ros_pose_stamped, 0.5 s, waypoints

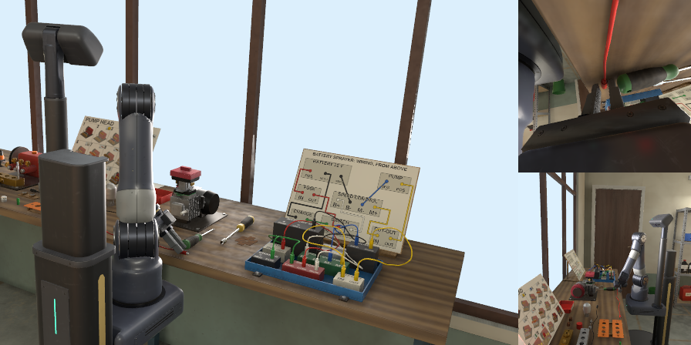R 253 -15 19, 16 -69 -71, 98 22 0, 18. Base. Camera -975 -823 674, 88 40 -26, 43 -90 7
pose: {position: {x: 0.2530, y: -0.0151, z: 0.0192}, orientation: {x: 0.577, y: 0.723, z: -0.237, w: 0.297}}
gripper: {position: 0.0175}
base: {forward: 0.0000, left: 0.0000, turn_left: 0.000}

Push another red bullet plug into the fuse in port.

pose: {position: {x: 0.2531, y: -0.0146, z: 0.0119}, orientation: {x: 0.578, y: 0.722, z: -0.236, w: 0.299}}
base: {forward: 0.0000, left: -0.0002, turn_left: 0.000}
